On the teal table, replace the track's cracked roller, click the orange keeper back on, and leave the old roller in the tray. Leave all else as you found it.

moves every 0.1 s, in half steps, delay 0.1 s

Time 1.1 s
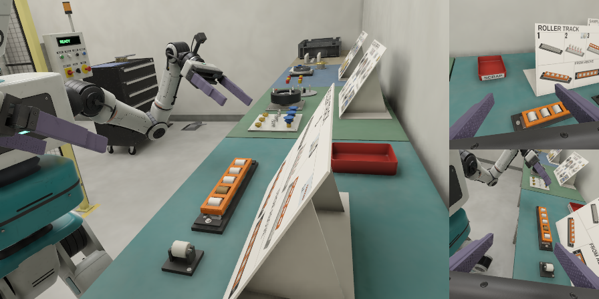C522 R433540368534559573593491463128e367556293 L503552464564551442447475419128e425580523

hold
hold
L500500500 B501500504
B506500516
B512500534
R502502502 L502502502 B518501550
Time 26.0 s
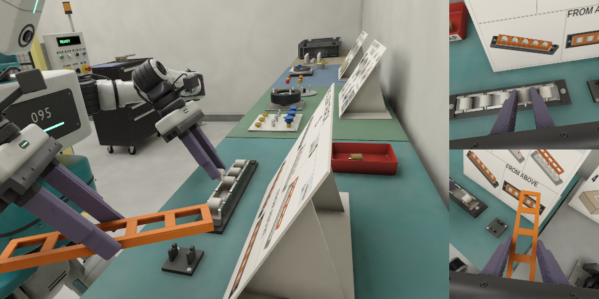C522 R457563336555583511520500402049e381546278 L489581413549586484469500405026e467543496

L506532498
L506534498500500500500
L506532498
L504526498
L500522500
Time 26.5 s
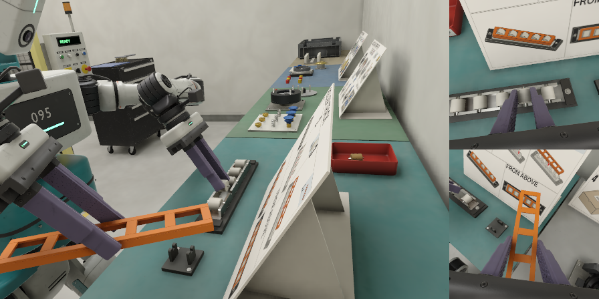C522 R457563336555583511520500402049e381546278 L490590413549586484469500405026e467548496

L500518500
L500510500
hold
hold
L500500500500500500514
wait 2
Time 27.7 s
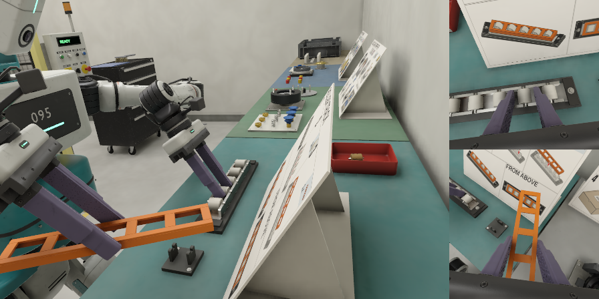C522 R457563336555583511520500402049e381546278 L490592413549586484469500405040e466549497

R519506543498486498500 L502460502
R528510567498476498500 L504440508
R537512587498470498500 L513432524500496500500
R541512599498468496500 L527434547500490500500
R543514603498466496500 L538444567500486498500
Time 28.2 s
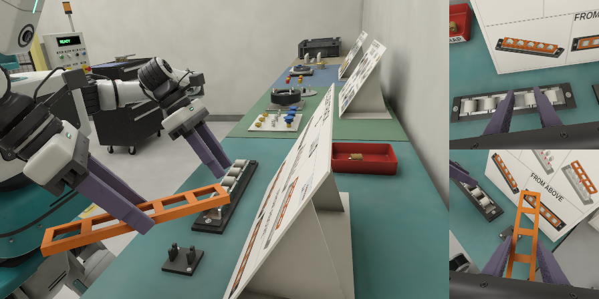C522 R464566353552583520539498408049e395549283 L492578416549586485471500404040e467544498

R543514601498464496500 L548456581500482496500
R541514601498464496500 L551464590500482496500
R541512601498466496500 L551464592500482496500
R541512601498466496500 L551462592500482496500
R541514601498466496500 L551464592500482496500
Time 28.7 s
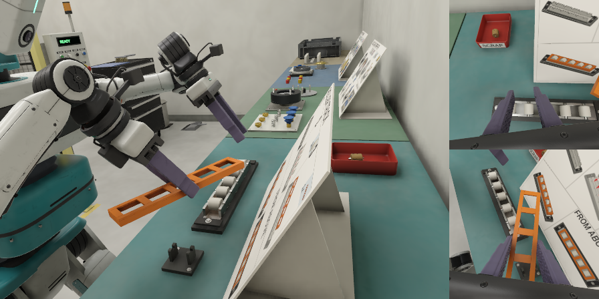C522 R475570382545582534567494426049e415552298 L505567440554584493487500401040e459539512

R543514601498466496500 L549464588500482496500e467484537
R541512601498464496500 L548466583500482496500
R541514599498464496500 L538472569500486496500
R541516599498466496500 L525482547500490498500
R537520589498470496500 L515490524
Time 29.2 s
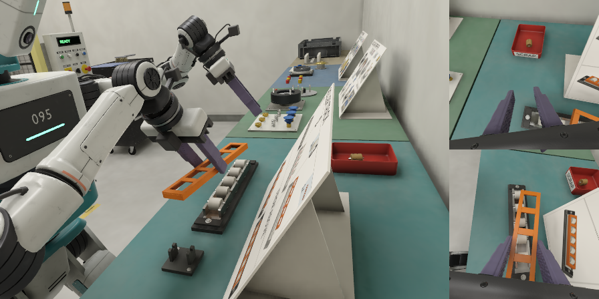C522 R486574410533583545588490453049e430552318 L517558462557582501502500400040e451536522

R528528569500474496500
R521538549502482498500
R515546532502492498500
R509544522
R506538512
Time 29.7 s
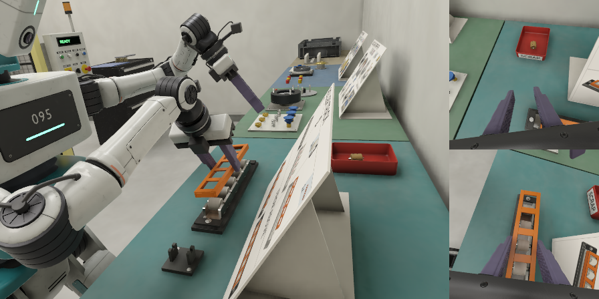C522 R492585426526582550594489469049e435555333 L518557464557582501503500400040e450536522

R504524506
hold
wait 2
R500500498
hold
R500506500
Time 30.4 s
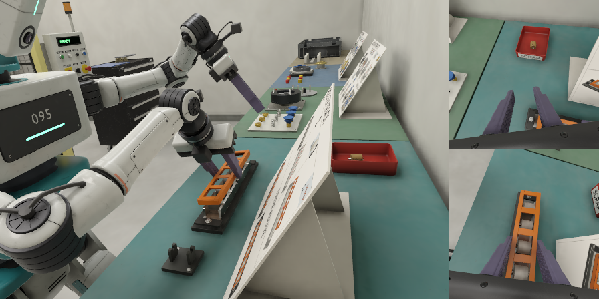C522 R493588427527582550594488469049e435557334 L518557463557582501503500400040e450536522

R500512500498500500500
R500514500
R502512500
R506508498
R508504496502500502500
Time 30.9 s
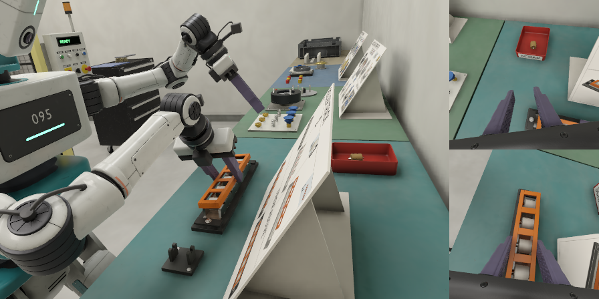C522 R493591427527583550594488469049e434558334 L518557464557582501503500400040e450536522

R504504498504500508500
R502506498504500512500
R500508500504500512500
R500508500504500510500
R500506500504500506500
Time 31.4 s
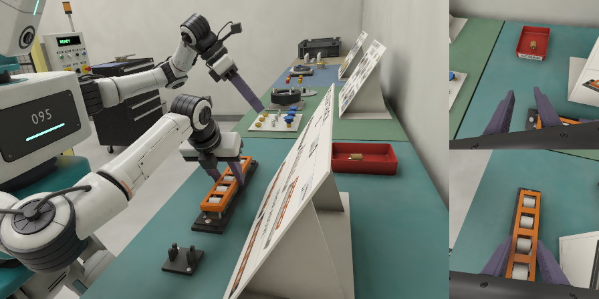C522 R494593426520583552595497469049e435558336 L518557464557582501503500400040e450536522

hold
hold
hold
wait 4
R500506498
R500514498
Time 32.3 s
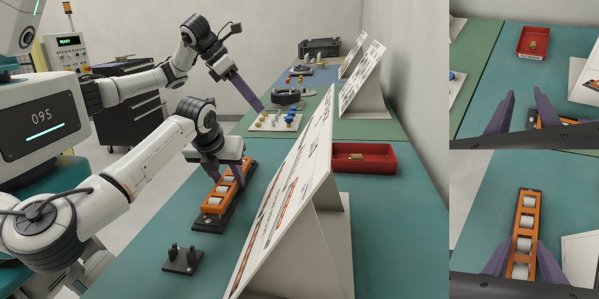C522 R494594427517583553595500469049e435559336 L518557464557582501503500400040e450536522

R500516498
R500520498
R500526498
R500530498
hold
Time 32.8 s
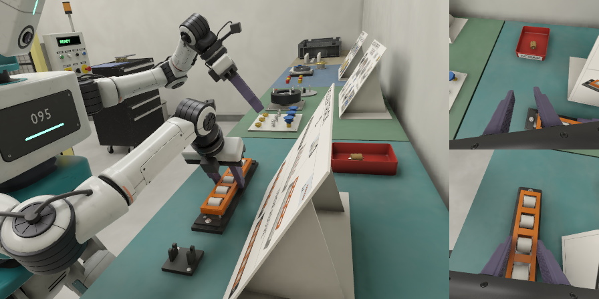C522 R494594427518582554595500469049e434559336 L518557463557582501503500400040e450536523

hold
R500518498
R500508498496500502500
R500500498
R500494498
R500492498
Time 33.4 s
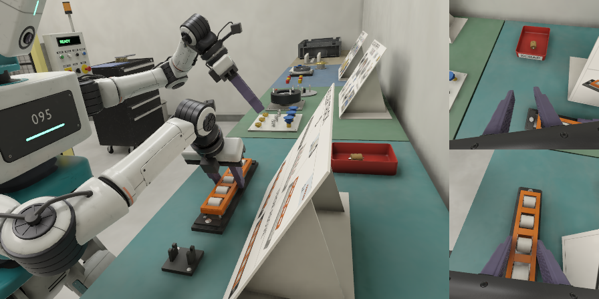C522 R494594427518582554595500469049e434560335 L518557464557582502503500400040e450536522

hold
hold
R500496498
R500498498498500502515
hold
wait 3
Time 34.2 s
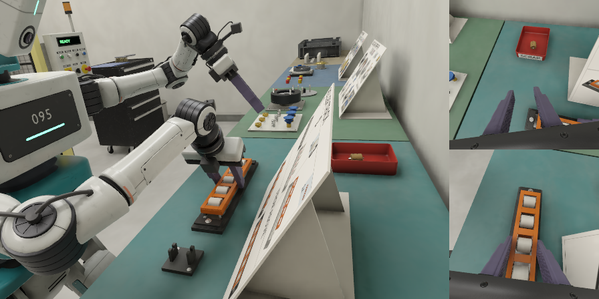C522 R494594426518583554595500469065e435559336 L518557463557582501503500400040e450536522

R498502500
R498500500
R500492500
R500478500
R496456500
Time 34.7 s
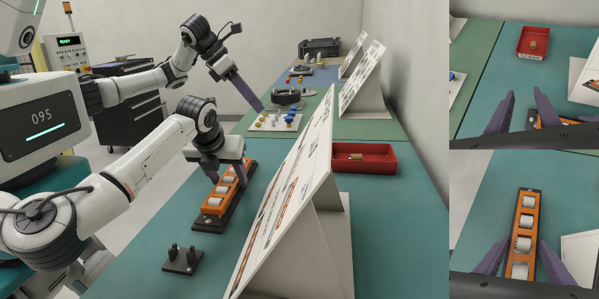C522 R494593426517583553595500469064e435558336 L518557463557582501503500400040e450536522

R492436498
R476426489
R461428481
R445438472
R433452466500500500500
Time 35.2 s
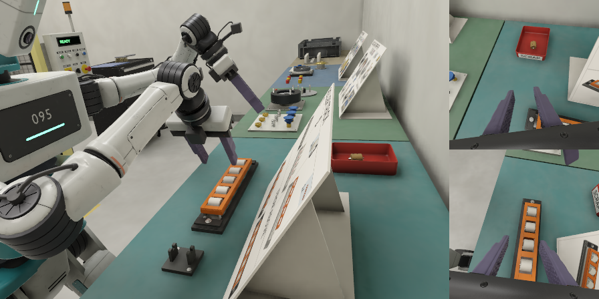C522 R485574422517583553595500469064e435549330 L518557464557582501503500400040e450536523

R433460466e485500458
R443468472
R459478481
R474486487
hold
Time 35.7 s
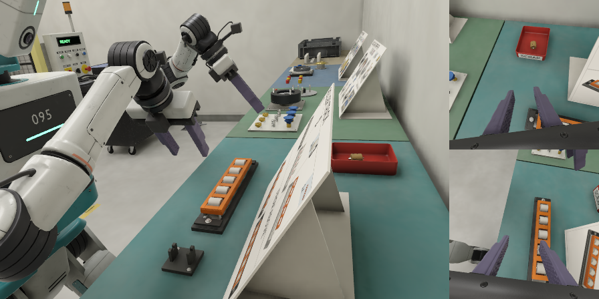C522 R472566416518583553595500468064e432549322 L518557464557582501503500400040e450536522

R496500500
hold
hold
hold
hold
